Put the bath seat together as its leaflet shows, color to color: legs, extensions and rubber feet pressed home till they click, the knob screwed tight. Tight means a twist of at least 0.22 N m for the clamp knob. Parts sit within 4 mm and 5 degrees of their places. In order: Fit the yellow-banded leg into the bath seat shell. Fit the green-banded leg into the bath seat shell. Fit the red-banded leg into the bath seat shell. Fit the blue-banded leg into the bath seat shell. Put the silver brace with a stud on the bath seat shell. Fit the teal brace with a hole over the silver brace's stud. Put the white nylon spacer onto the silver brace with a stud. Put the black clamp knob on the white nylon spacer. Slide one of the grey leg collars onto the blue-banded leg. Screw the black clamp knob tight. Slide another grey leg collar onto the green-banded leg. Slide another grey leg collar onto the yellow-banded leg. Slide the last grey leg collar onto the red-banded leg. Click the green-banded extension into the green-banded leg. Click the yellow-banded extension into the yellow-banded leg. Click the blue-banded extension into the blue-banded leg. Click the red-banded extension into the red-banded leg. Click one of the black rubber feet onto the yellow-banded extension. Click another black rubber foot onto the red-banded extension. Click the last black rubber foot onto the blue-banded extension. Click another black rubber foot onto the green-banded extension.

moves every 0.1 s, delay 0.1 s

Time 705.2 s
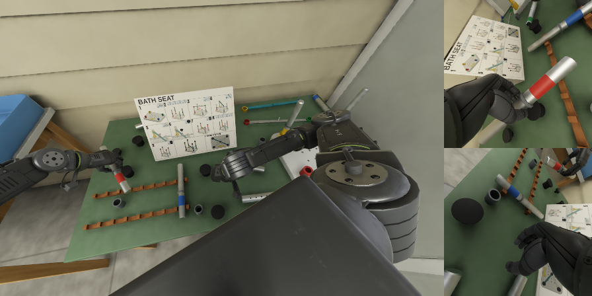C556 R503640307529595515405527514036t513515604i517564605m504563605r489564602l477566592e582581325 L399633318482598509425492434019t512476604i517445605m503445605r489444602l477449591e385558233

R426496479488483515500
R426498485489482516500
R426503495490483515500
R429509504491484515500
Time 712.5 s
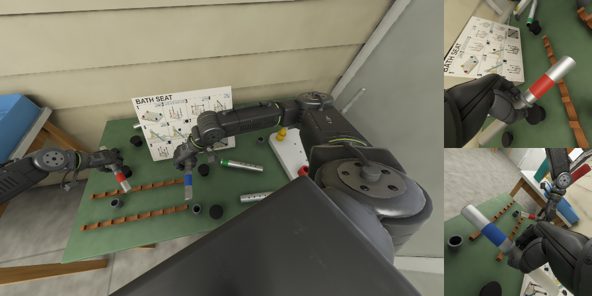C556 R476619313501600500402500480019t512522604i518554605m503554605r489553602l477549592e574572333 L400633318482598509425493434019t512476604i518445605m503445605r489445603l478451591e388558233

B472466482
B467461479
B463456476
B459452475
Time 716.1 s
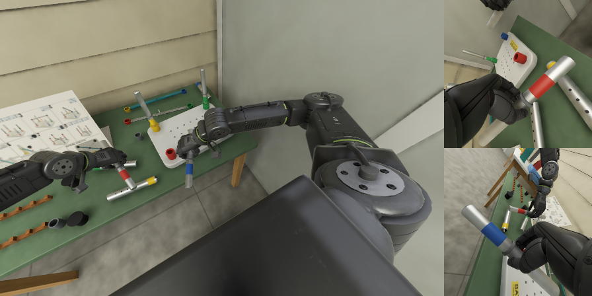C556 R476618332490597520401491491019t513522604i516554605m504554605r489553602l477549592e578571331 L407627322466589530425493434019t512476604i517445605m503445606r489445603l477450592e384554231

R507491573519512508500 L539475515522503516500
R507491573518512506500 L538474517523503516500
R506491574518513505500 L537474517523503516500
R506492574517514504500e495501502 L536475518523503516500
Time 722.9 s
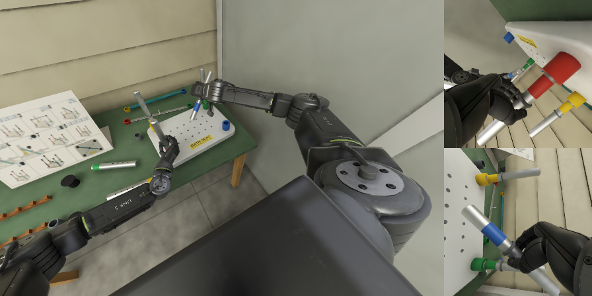C556 R481610401505573568406481528019t513522604i517554605m504554605r489553602l477549592e568574333 L446624344439496580421498439019t511476604i518445605m503445606r490444603l477449592e406595244

Lt499501500i500498500m500498500r500498500l500498500
Lt499501500i500498500m500498500r500497500l500497500
Lt499502500i500498500m500497500r500497500l500496500
Rt500528488m500493497r501495498 Lt500509500i500492500m500493500r500492500l500490500
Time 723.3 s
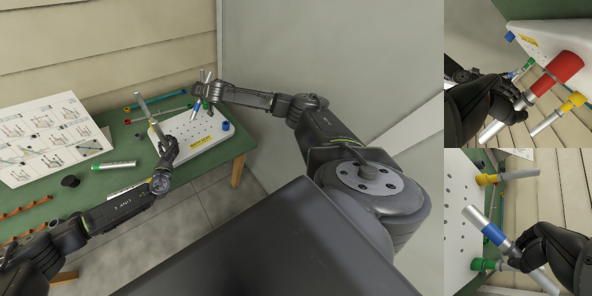C556 R481610402505573568406481528019t513522604i517554605m504554605r489553602l477549592e567574334 L446623344440496580420498439024t511479604i518442605m504442606r490442603l477447592e406595244

Lt501510500i500490500m500491499r500491499l500488500
Lt502507500i500493500l500488500
hold
Lm500499500r500499500
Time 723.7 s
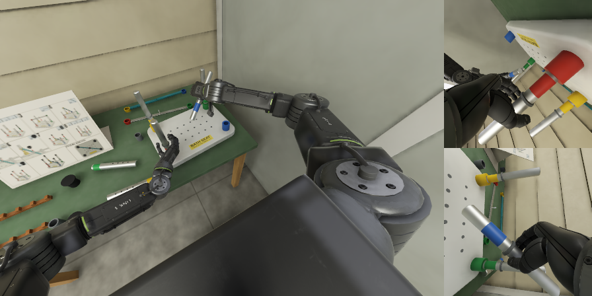C556 R481610402505573568406481528019t513523604i516554605m503554605r490553602l477549592e567574334 L446623344440496580420498439042t512488604i518433605m504433605r490433602l477432592e406595244

hold
R503500498502500498500 L504499494
R509503498505501495500 L510499486
R517505496509501491500 L516498477
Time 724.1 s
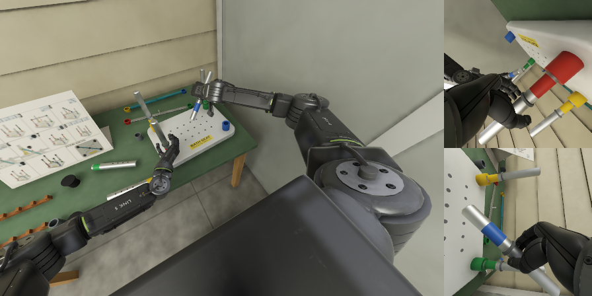C556 R482611402508571570405483528019t513523604i516554605m503554605r490553602l477549592e568574333 L448623342440496580420498440042t513488604i518433605m504433605r490433602l477432592e406595244

R524505495513501488500 L521495471
R529503493516501486500 L521490470
R532501492519502485500 L519485474
R533498491520502484500 L513484481e497498498
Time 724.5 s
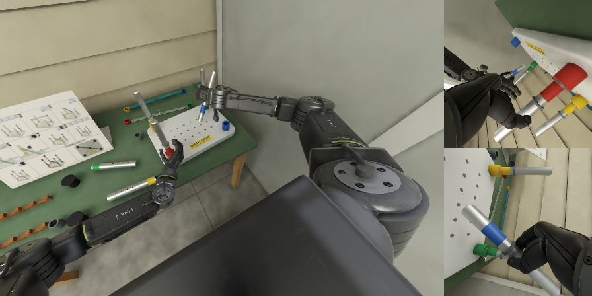C556 R490611401516559579404491527019t513523604i516554605m503554605r490553602l477549592e573575331 L453621334440496580420498440042t513488604i518433605m504433605r490433602l477432592e406597240

R533496489521502485500 Le498498500
R531493487522501485500 L503493495
R529492486522501486500
R528491484522501487500
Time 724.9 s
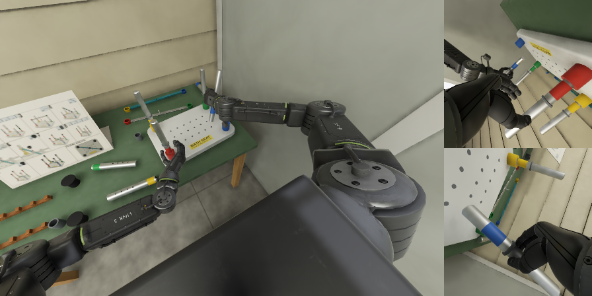C556 R501609397526533591404501527019t513523604i516554605m503554605r490553602l477549592e580576328 L455618332440496580420498440042t513488604i518433605m504433605r490433602l477432592e405597240

R525492483521501489500
R522494483520501491500
R518498483518500492500e512502492
R514502485516500494500
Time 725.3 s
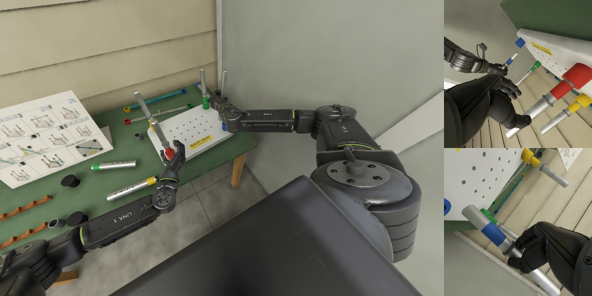C556 R507607393528513595404504528019t513523604i516554605m503554605r490553602l477549592e586577325 L455618332440496580420498440042t513488604i518433605m504433605r490433602l477432592e405597240

R512506486513500495500
R509509489510500496500
R506511491507500497500
R503509494505500498500
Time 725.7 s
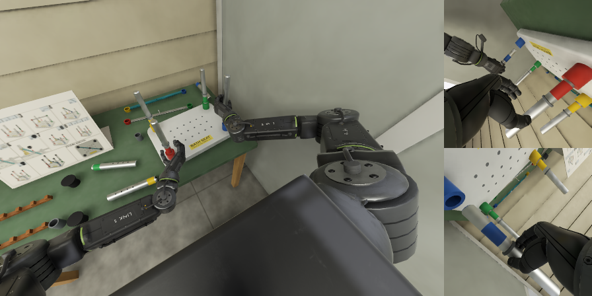C556 R511609390528500596404505528019t513523604i516554605m503554605r490553602l477549592e588579323 L455618332440496580420498440042t513488604i518433605m504433605r490433602l477432592e405597240

Rm500492497r500496499
hold
hold
hold
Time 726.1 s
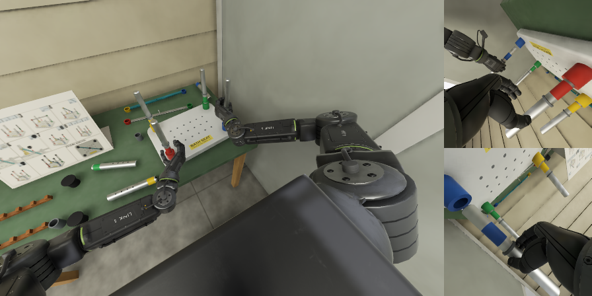C556 R511611389528498596404506528019t513523604i516554605m503554605r489553602l477549592e587580323 L455618332440496580420498440042t513488604i518433605m504433605r490433602l477432592e405597240

R500502500499500499500
R500505501498500499500
R500508501
R500510500
R500511499
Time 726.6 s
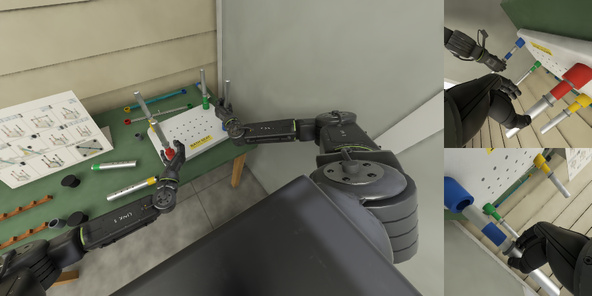C556 R511612390528499596404507528019t513523604i516554605m503554605r489553602l477549592e587580323 L455618332440496580420498440042t513488604i518433605m504433605r490433602l477432592e405597240

R500511499
R500508499
R500505499
hold
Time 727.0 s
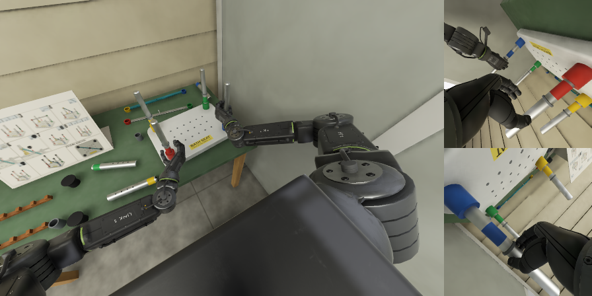C556 R511616390528499596404507528019t513523604i516554605m503554605r489553602l477549592e586582322 L455618332440496580420498440042t513488604i518433605m504433605r490433602l477432592e405597240

hold
hold
hold
R500509499t501534483i500480492m501490496r501494498
R500518499t502535482i500479491
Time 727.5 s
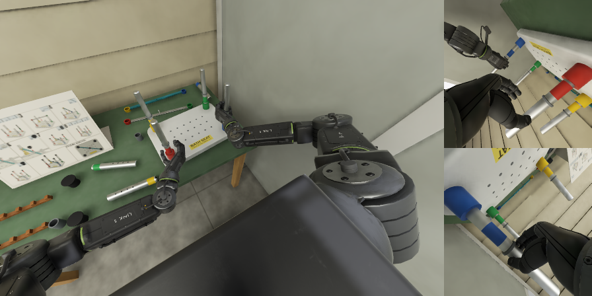C556 R511616390528499596404507528019t512523604i516554605m503554605r489553602l477549592e586582322 L455618332440496580420498440042t513488604i518433605m504433605r490433602l477432592e405597240

R500523499m501489496
R500520498t502535482
R500516498
R500513498
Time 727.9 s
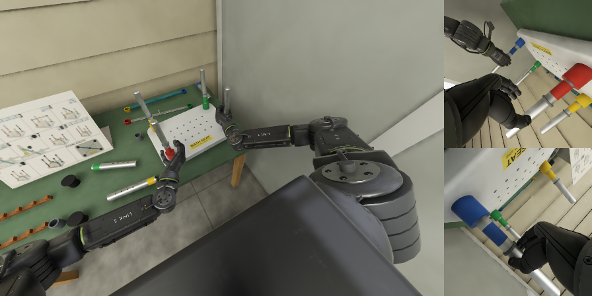C556 R511623390528499596404507528018t511523604i513554605m503554606r489553602l477549592e584585322 L455618332440496580420498440042t513488604i518433605m504433605r490433602l477432592e405597240

R500513499
R500513499
R500512499
Rt507536482i504478491l499499499
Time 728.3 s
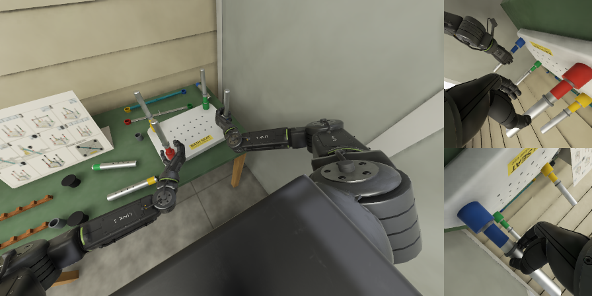C555 R511625391528498596404506529018t507523603i513554605m503554606r489553602l477550592e583587322 L455618333440496580420498440042t513488604i518433605m504433605r490433602l477432592e405597241

hold
R500507498498500499500t511536483i504479492m501489495r501495498l500498500
L500500500
hold
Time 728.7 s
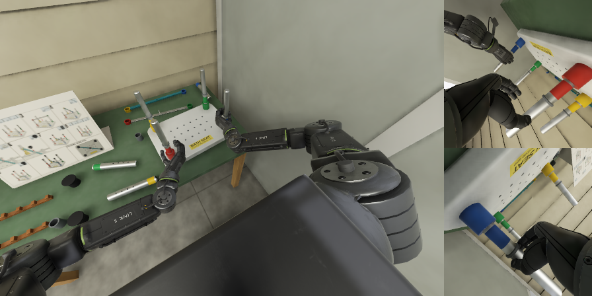C555 R511626391529498596404506529018t506523603i514554605m504554606r489554602l476549592e583587322 L455618333440496580420498440042t513488604i518433605m504433605r490433602l477432592e405597241

Rl500501500
hold
R500507498
R500504498l500499500
R500500498
R500496498e502494503
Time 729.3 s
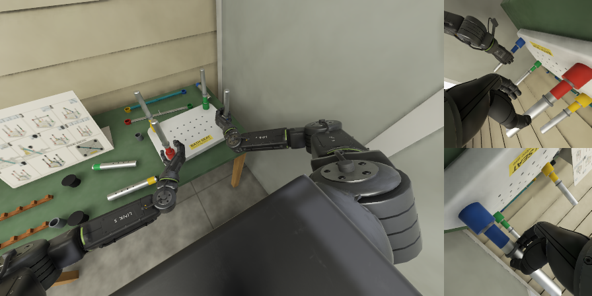C555 R511625391529498596404506529018t508523603i515554605m504554606r490553602l477549592e583587322 L455618333440496580420498440042t513488604i518433605m504433605r490433602l477432592e405597241

R500493498
hold
hold
R500495498
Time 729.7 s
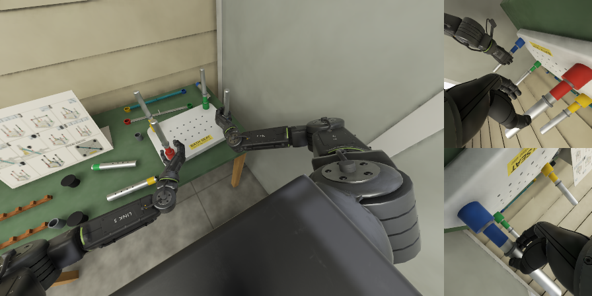C556 R511624390529500596404508529018t511523604i517554605m504554606r490553602l477549592e584585322 L455618332440496580420498439042t513488604i518433605m504433605r490433602l477432592e405597240

R500496498
Rt504535483i499479491r500496499
hold
hold
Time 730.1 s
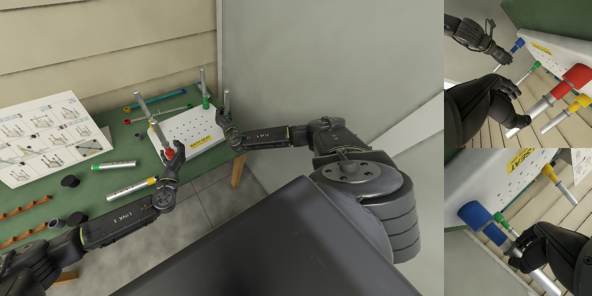C556 R511624389529500596405508529018t511523604i516554605m504554606r490553602l477549592e584585322 L455618332440496580420498440042t513488604i518433605m504433605r490433602l477432592e405597240

Rt502521493i502487496m500494498r500497499
Rt500502500i502499500m500499500r500499500
Rt500499500i501501500m500501500r500501500l500501500
Rt499499500i500502500m500502500r500502500l500502500
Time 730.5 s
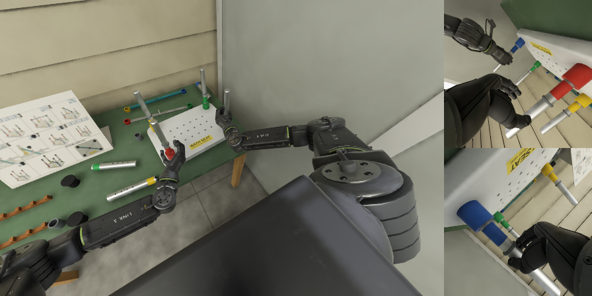C556 R511623389529499596405508529021t512521604i516556606m504555606r490554602l477549592e584585322 L455618332440496580420498439042t513488604i518433605m504433605r490433602l477432592e405597240

Rt499499500i500502500r500503500l500503500
Rt499498500i500502500m500502500r500503500l500504500
Rt500493499i500507499m500507499r500507500l499511500
Rt501491500i501510500m500510499r500510500l500513500
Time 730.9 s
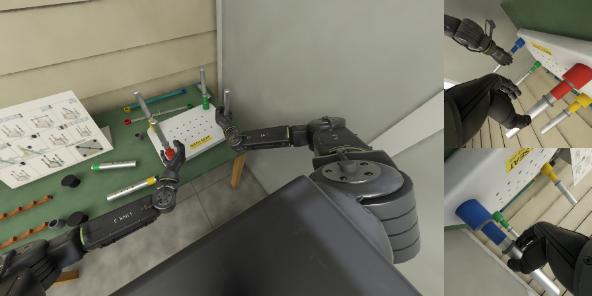C556 R511623390529500596404507529031t511517604i516561605m504560606r490560602l477557592e584585322 L455618332440496580420498440042t513488604i518433605m504433605r490433602l477432592e405597240

Ri501508500m499509499l500512500
Rm499505500r500505500l500509500
Rt501499500
hold
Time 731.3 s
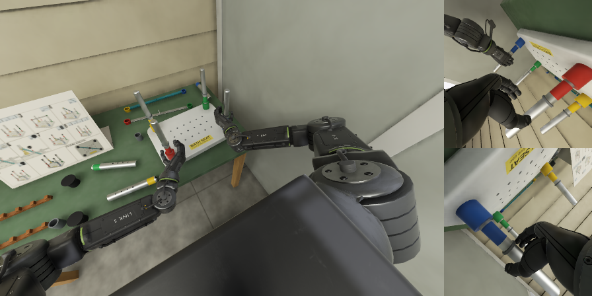C556 R511623390529500596404508529043t513512604i517567606m503567605r490567602l477569592e584585322 L455618332440496580420498440042t513488604i518433605m504433605r490433602l477432592e405597240

R498499494 L496500494
R495499483 L489500483
R492497472 L479500469
R489493463 L469499456e474487460
R488487463499500501500 L462499447e470482450
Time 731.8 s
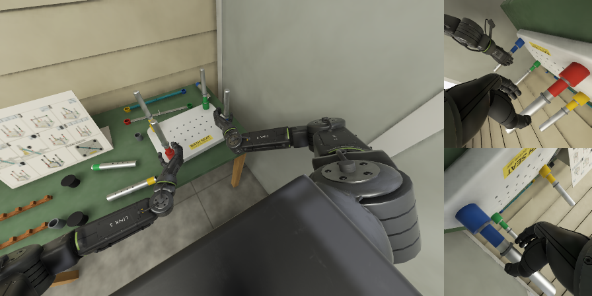C556 R510623385529500596404507528042t513512604i517567606m503567605r490567602l477569592e584586321 L451618327440496580420498440042t513488604i518433605m504433605r490433602l477432592e401595233

R486480471495500503500 L459499443e470477445
R483475484490500505500 L460499445
R477472496484500507500 L465499452
R471470505480500508500 L474499463
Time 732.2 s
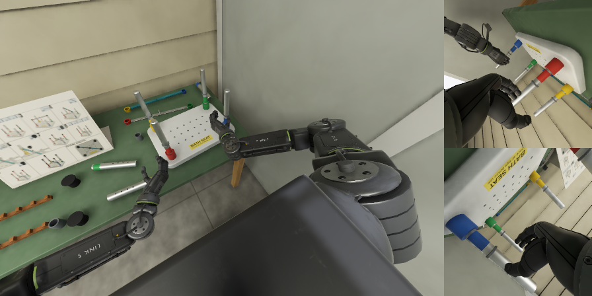C556 R505618377529506596404506528043t513512604i517567606m503567605r490567602l477569592e584585322 L440618311440497580420498440042t513488604i518433605m504433605r490433602l477432592e392588217

R467469509477499509500 L484500477
R464467511476499510500
R463467512476499511500
R461466513476499511500
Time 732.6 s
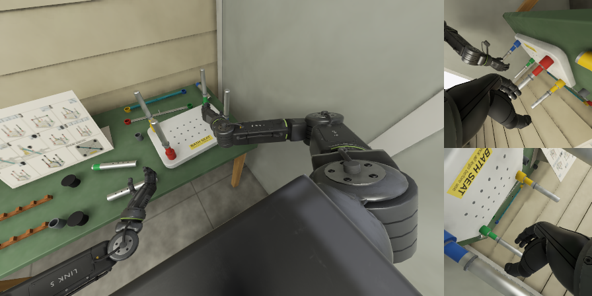C556 R494609380526535590404503527043t513512604i517567606m503567605r490567602l477569592e578581327 L434618303440496580420498440042t513488604i518433605m504433605r490433602l477432592e391586211

R461465513477499511500e470481520
R461465513476499511500
R461465514476499510500
R461465514476499510500
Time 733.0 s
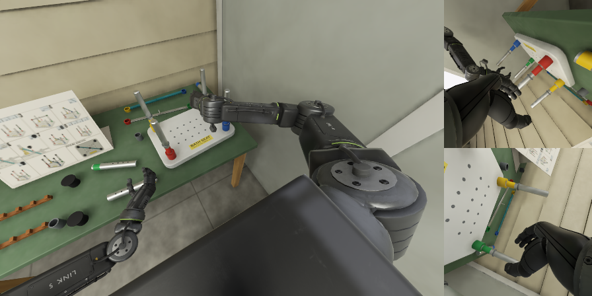C556 R483600384522556580403500526043t513512604i517567606m503567605r490567602l477569592e569575333 L434618303440496580420498439042t513488604i518433605m504433605r490433602l477432592e391586211

R461466514476499511500
R462466513476499511500
R463467513476499511500
R464468513477499511500
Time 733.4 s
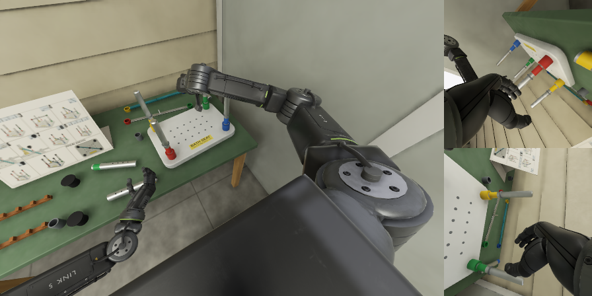C556 R469590388513579560404496526043t513512604i517567606m503567605r490567602l477569592e557569337 L434618303440496580420498439042t513488604i518433605m504433605r490433602l477432592e391586211

R466470513477499511500
R471474511479499510500
R479481508482499508500
R487487505487500506500
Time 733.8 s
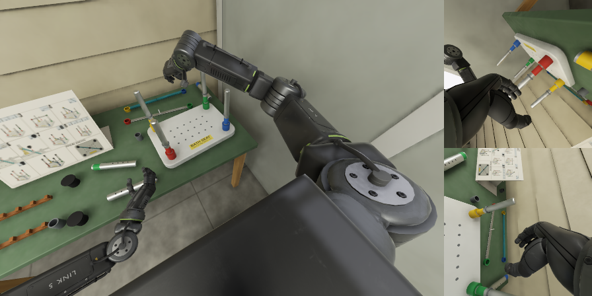C556 R460583391505590542404493527043t513512604i517567606m503567605r490567602l477569592e545563338 L434618303440496580420498439042t513488604i518433605m504433605r490433602l477432592e391586211

R494492502493500504500
hold
hold
R501499499500500501500
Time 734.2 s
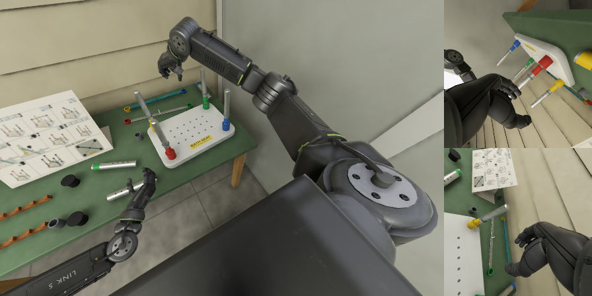C556 R457580392501594534404491527043t513512604i517567606m503567605r490567602l477569592e542562338 L434618303440496580420498440042t513488604i518433605m504433605r490433602l477432592e391586210

hold
hold
hold
hold
R501500500 L501500500
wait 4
B504501500
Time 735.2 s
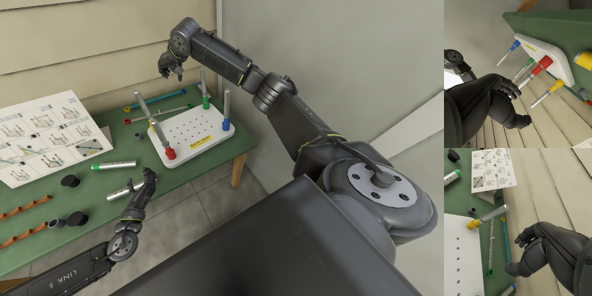C556 R457581392501594534404491527043t513512604i517567606m503567605r490567602l477569592e542562338 L434618303440496580420498440042t513488604i518433605m504433605r490433602l477432592e391586211

B512503500
R500500500 L500500500 B521505501
B530507501
B538509501
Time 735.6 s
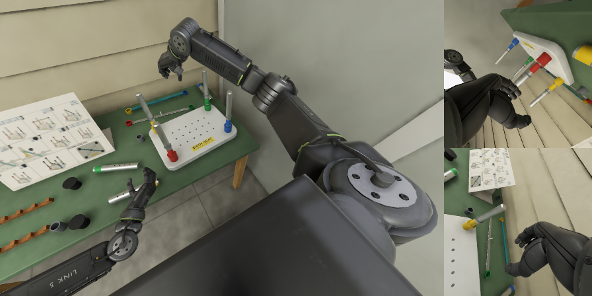C555 R457581393500594534404491527043t513512604i517567606m503567605r490567602l477569592e541563339 L434618304440496580420498439042t513488604i518433605m504433605r490433602l477432592e390586212

B546511501
B551512501
B555513502
B557513502
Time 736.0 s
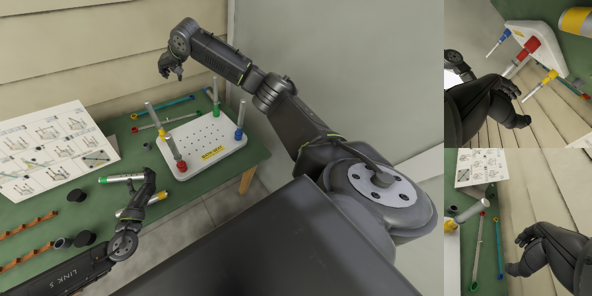C556 R457581392501594534404491527043t513512604i517567606m503567605r490567602l477569592e542562339 L434618303440496580420498439042t513488604i518433605m504433605r490433602l477432592e391586211

B559514502
B558514501
B556513501
B552512501
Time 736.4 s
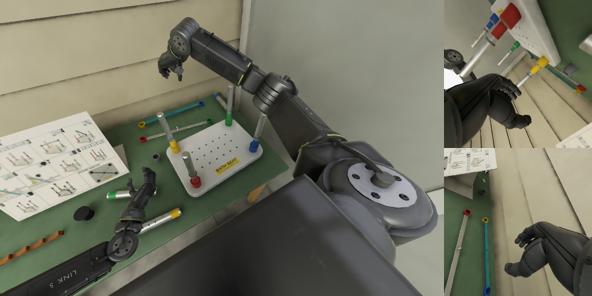C556 R458581392501594534404491527043t513512604i517567606m503567605r490567602l477569592e543562338 L435618303440496580420498439042t513488604i518433605m504433605r490433602l477432592e391586210

B547511502
B540509501
B532507501
B523506501
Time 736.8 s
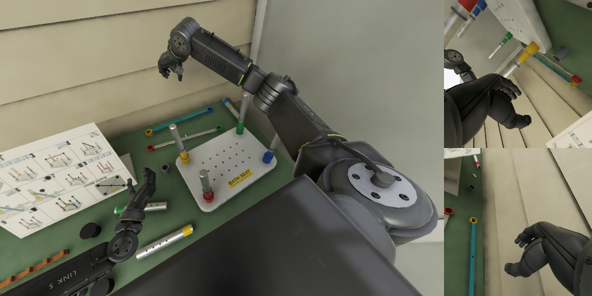C556 R458581392501594534404491527043t513512604i517567606m503567605r490567602l477569592e543562338 L435618303440496580420498440042t513488604i518433605m504433605r490433602l477432592e391586210

B514504501
hold
hold
hold
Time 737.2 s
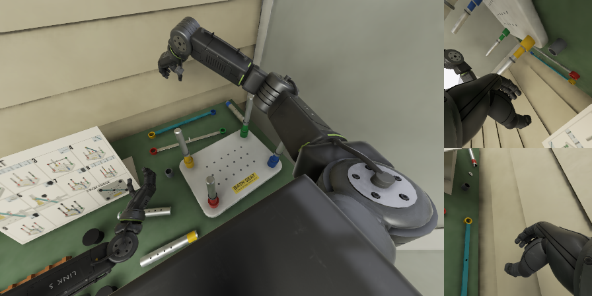C556 R458580392501594534404491527043t513512604i517567606m503567605r490567602l477569592e543562338 L435618303440496580420498440042t513488604i518433605m504433605r490433602l477432592e391586210

hold
hold
hold
hold
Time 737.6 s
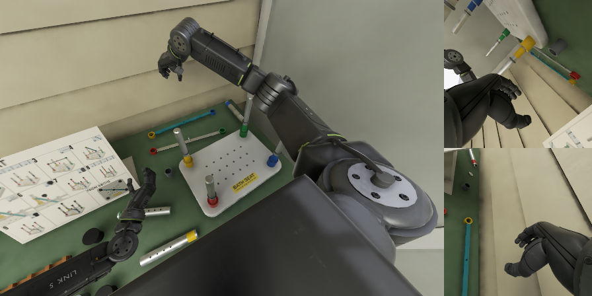C556 R458581392501594534404491527043t513512604i517567606m503567605r490567602l477569592e543562338 L435618303440496580420498440042t513488604i518433605m504433605r490433602l477432592e391586211

hold
hold
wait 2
Rt500497501i500504501m500494498r500498499
Rt500489502i498512501m500479487r500485493l501491499
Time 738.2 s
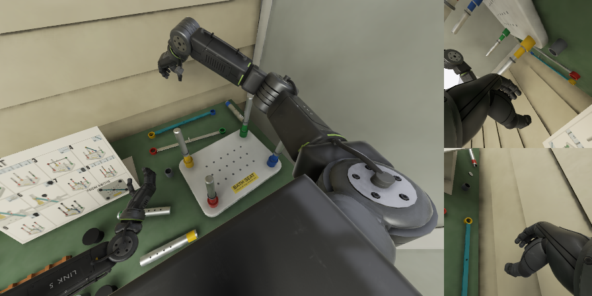C556 R458581392501594534404491527044t513510605i517569606m503563604r490565602l477569592e542562338 L435618303440496580420498440042t513488604i518433605m504433605r490433602l477432592e391586211

Rt500482500i497518499m501471470r501472479l504472490
Rt500482498i496517497m502478464r502472463l506464472
Rm501490472r502482464l503475461
Rm501498489r501494478l501492471
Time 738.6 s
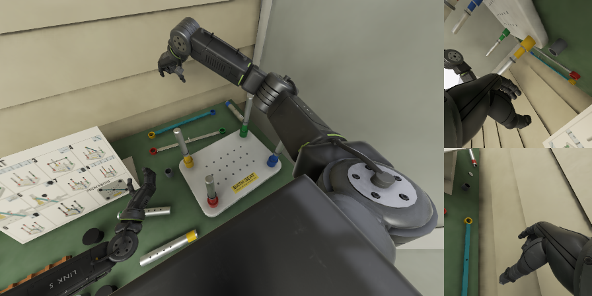C556 R458581392501594534404491527058t513492604i513588604m505537568r491534567l482532566e542562338 L435618303440496580420498440042t513488604i518433605m504433605r490433602l477432592e391586211

Rm500499495l500500485
Rm500500497r500500495
Rl500500497
Rl500500499
